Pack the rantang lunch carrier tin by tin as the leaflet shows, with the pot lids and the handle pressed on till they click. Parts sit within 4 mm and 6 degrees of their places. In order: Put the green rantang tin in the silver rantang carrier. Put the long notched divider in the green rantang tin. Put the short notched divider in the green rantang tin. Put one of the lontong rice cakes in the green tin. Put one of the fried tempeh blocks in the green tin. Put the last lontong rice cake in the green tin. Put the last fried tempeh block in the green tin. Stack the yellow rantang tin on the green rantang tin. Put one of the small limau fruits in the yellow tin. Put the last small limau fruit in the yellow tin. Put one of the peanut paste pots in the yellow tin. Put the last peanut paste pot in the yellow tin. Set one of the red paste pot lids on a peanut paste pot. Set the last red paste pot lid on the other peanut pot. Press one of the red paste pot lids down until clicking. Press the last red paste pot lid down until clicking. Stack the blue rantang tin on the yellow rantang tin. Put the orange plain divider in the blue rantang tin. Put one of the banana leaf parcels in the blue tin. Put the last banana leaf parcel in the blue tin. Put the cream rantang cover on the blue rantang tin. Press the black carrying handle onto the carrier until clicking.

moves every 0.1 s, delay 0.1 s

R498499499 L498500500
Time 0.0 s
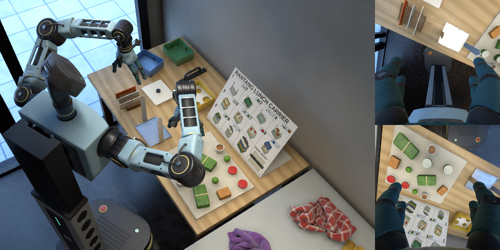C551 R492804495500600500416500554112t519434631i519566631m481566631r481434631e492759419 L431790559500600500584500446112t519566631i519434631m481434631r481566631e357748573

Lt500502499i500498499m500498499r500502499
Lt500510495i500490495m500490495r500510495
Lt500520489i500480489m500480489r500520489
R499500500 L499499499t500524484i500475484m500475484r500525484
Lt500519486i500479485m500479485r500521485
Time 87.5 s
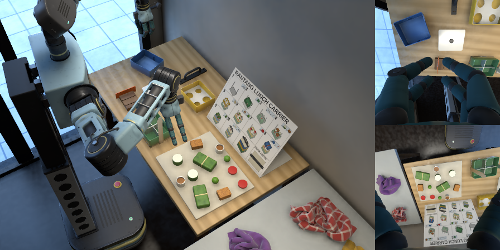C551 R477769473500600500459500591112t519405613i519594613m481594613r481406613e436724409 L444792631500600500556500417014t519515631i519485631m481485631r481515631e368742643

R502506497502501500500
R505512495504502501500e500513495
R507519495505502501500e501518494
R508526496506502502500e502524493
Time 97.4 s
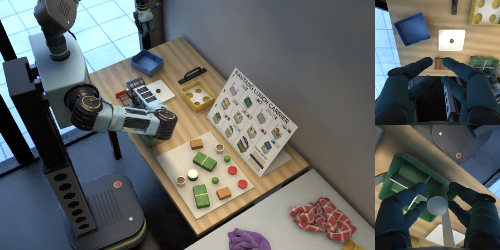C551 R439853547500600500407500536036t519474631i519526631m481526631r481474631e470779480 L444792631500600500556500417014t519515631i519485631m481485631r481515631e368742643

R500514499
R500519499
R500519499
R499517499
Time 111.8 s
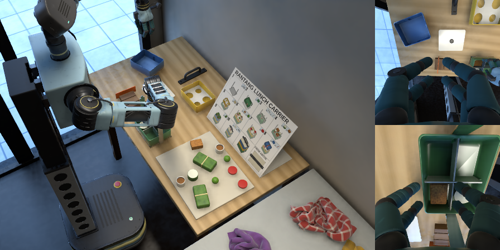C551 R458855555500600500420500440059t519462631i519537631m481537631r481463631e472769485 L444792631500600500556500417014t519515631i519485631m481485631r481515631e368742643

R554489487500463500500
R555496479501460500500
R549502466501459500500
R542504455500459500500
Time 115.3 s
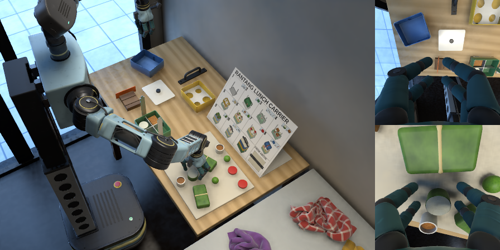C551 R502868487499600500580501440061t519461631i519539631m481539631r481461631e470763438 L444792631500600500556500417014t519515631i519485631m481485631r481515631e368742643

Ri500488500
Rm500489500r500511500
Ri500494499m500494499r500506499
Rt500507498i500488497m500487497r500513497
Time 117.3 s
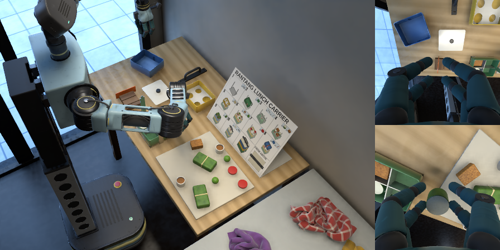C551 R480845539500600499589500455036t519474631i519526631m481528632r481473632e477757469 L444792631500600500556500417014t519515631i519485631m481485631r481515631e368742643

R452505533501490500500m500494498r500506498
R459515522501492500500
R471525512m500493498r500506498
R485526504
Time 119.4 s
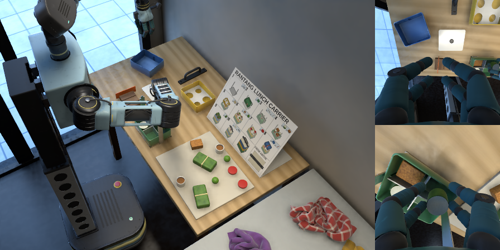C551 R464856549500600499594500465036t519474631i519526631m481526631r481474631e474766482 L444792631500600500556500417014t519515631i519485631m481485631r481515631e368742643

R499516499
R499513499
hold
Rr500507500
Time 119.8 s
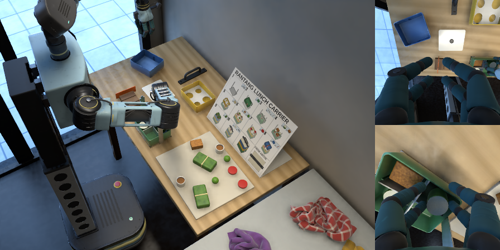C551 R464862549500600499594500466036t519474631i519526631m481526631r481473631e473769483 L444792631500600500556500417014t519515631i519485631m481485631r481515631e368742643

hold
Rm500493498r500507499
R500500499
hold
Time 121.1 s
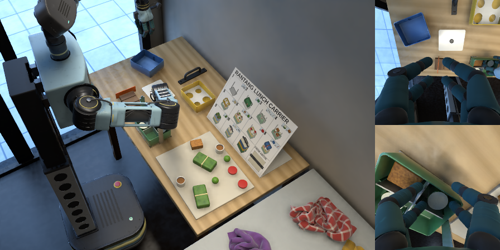C551 R464862549500600500594500466045t519469631i519530631m481528630r481472630e473769483 L444792631500600500556500417014t519515631i519485631m481485631r481515631e368742643

Rm500503501r500497501
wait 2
R500488498t500498500i500502500m500502500r500498500
R503478496500502500500
R515472491501510500500t500499500
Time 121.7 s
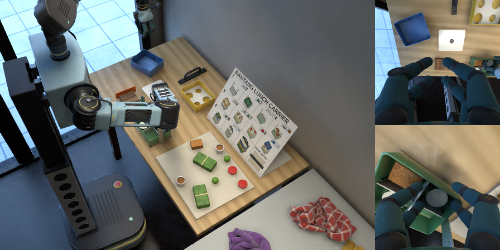C551 R465859548500600500594500465048t519468631i519532631m481532631r481468631e474767482 L444792631500600500556500417014t519515631i519485631m481485631r481515631e368742643

R529475484500519500500e508483480
R543484477500528501500
R552494473500533500500
R556503471500536500500
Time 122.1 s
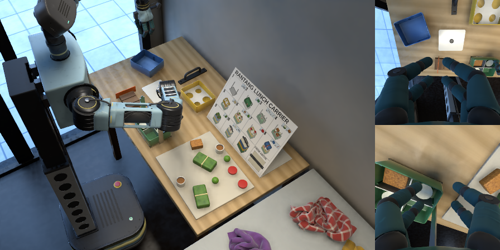C551 R477853542500600500581500441048t519468631i519532631m481532631r481468631e476763474 L444792631500600500556500417014t519515631i519485631m481485631r481515631e368742643

R558507471500537500500
R558510470500537500500
R556512470500536500500
R551511473500533499500
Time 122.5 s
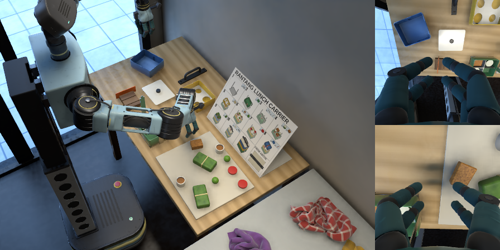C551 R497856533499600500548501412048t519468631i519532631m481532631r481468631e476765468 L444792631500600500556500417014t519515631i519485631m481485631r481515631e368742643

R543510477500528499500
R528506485500518499500
R513503492500509499500
hold
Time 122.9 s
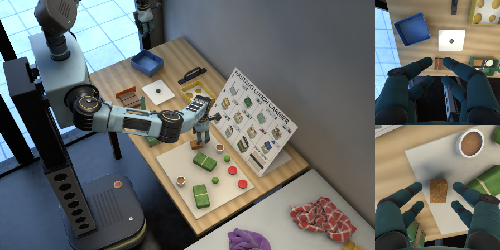C551 R509859527499600500524501403048t519468631i519532631m481532631r481468631e476767468 L444792631500600500556500417014t519515631i519485631m481485631r481515631e368742643

hold
hold
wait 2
R499499500
hold
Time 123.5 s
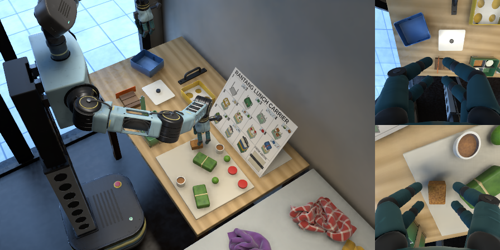C551 R509859527500600500524500403048t519468631i519532631m481532631r481468631e476767468 L444792631500600500556500417014t519515631i519485631m481485631r481515631e368742643

hold
hold
R498507500t500499500i500501500m500501500r500499500
R497515500
R497520499
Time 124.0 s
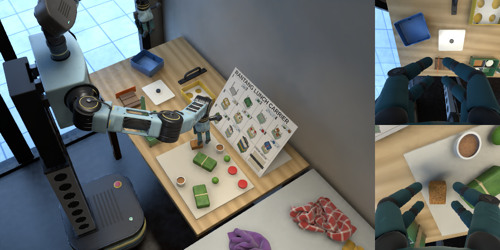C551 R509860527500600500524500403049t519468631i519533631m481533631r481467631e475768469 L444792631500600500556500417014t519515631i519485631m481485631r481515631e368742643

R498520499t500499500
R499517499
R499514499
R499508499
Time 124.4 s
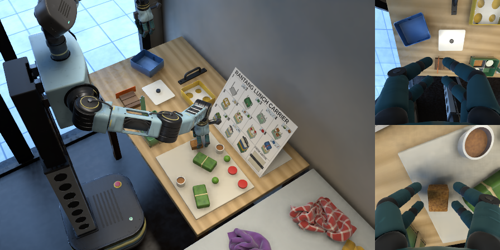C551 R508867527499600500524500403050t519467631i519533631m481533631r481467631e474772471 L444792631500600500556500417014t519515631i519485631m481485631r481515631e368742643

hold
hold
hold
Rt500505500i500495500m500495500r500505500
hold
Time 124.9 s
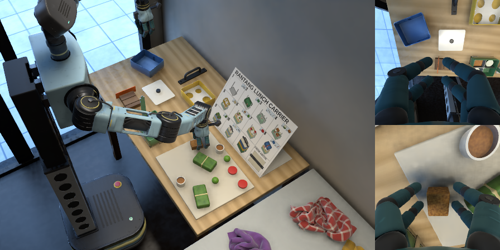C551 R508868527500600500524500403050t519467631i519533631m481533631r481467631e474772472 L444792631500600500556500417014t519515631i519485631m481485631r481515631e368742643

Rt500505500i500495500m500495500r500505500
Rt500505500i500495500m500495500r500505500
Rt500503499i500495499m500496499r500504499
Rt500507498i500490498m500490498r500509498
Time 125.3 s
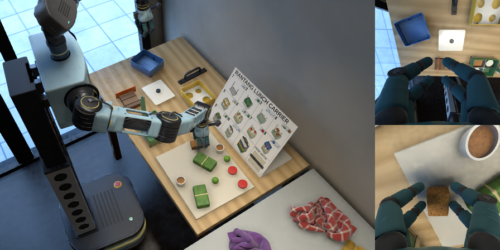C551 R508868527500600500524500403038t519473631i519527631m481528631r481472631e474772472 L444792631500600500556500417014t519515631i519485631m481485631r481515631e368742643

R499497499t500509498i500486497m500486497r500514497
R497486500500499500500i500489497m500487497r500513497
R494473502500495500500t500497501i500505501m500499500r500501500
R483463509500485500500
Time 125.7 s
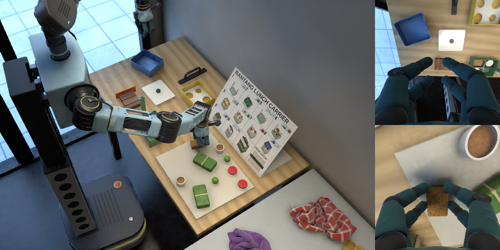C551 R508866527500600500524500403018t519481629i519515629m481525631r481475631e475770470 L444792631500600500556500417014t519515631i519485631m481485631r481515631e368742643

R472462516500473500500r500500501
R462467523500464500500m500499500
R457475525500460500500e504484510
R456481526500459501500m500498500r500503500
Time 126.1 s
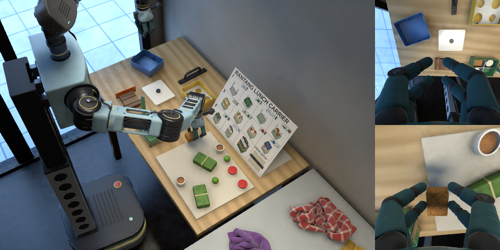C551 R499854533501600500553500415033t519475631i519525631m481526631r481473632e476763468 L444792631500600500556500417014t519515631i519485631m481485631r481515631e368742643

R455485526499459501500
R455487525499459501500
R455487524500459500500m500497500r500503499
R454488522500459501500
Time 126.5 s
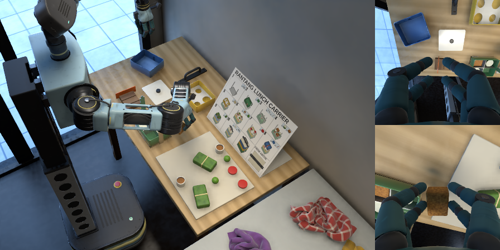C551 R484849542500600500586499450034t519475631i519525631m481527631r481473632e477760474 L444792631500600500556500417014t519515631i519485631m481485631r481515631e368742643

R454489519500459501500r500504499
R453490513500459501500m500496499
R453491505500459501500r500504499
R452493495500459500500
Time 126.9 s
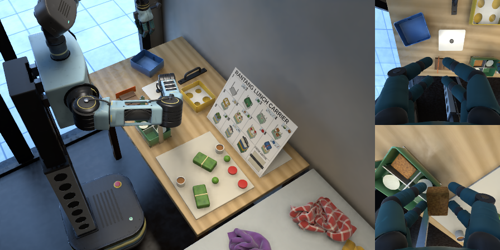C551 R468846548500600500600500496034t519475631i519525631m481527632r481474631e476758480 L444792631500600500556500417014t519515631i519485631m481485631r481515631e368742643

R454497487500460500500m500496499
R458504479500464501500
R464512476500469501500m500495499r500504499
R475521480500478501500
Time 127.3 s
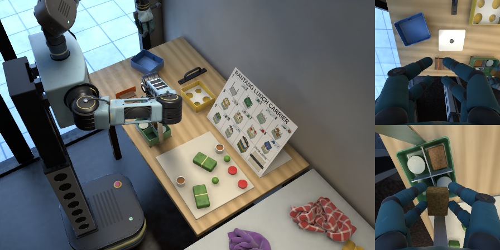C551 R453845544501600500591499541034t519475631i519525631m481526631r481474631e476758479 L444792631500600500556500417014t519515631i519485631m481485631r481515631e368742643

R485527487500487501500
R493522493r500505498
hold
hold
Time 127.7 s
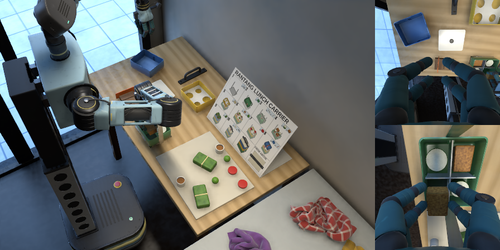C551 R448853540500600500583500555034t519475631i519525631m481526631r481474631e476761479 L444792631500600500556500417014t519515631i519485631m481485631r481515631e368742643

Rr500505499
Rm500494498
hold
R500500499
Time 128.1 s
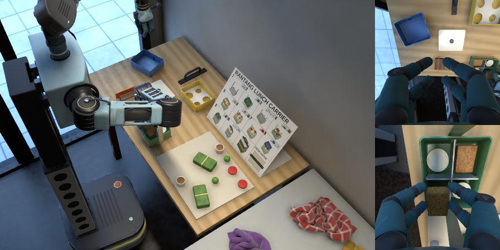C551 R448854540500600500583500555034t519475631i519525631m481526631r481474631e476761479 L444792631500600500556500417014t519515631i519485631m481485631r481515631e368742643

hold
hold
Rr500506499
R500501499
R500508499m500494499
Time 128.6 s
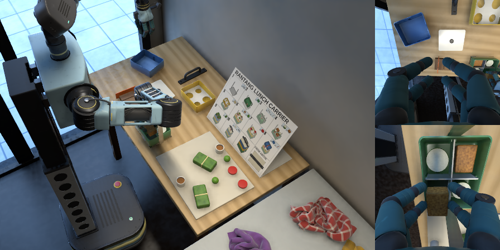C551 R448854540500600500584500555034t519475631i519525631m481526631r481474631e476762479 L444792631500600500556500417014t519515631i519485631m481485631r481515631e368742643

R501515499
R501517499
R501513499r500507499
R499507499
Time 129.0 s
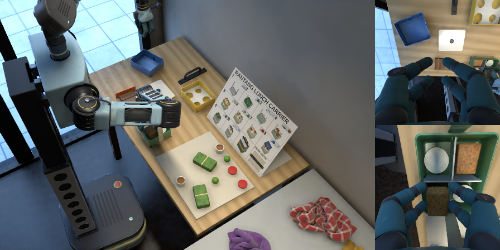C551 R448859540500600500584501555034t519475631i519525631m481526631r481474631e475764480 L444792631500600500556500417014t519515631i519485631m481485631r481515631e368742643

R499503498
Rm500494499r500507499
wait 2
Rr500507499
Rt500497500i500503500m500496499r500504499
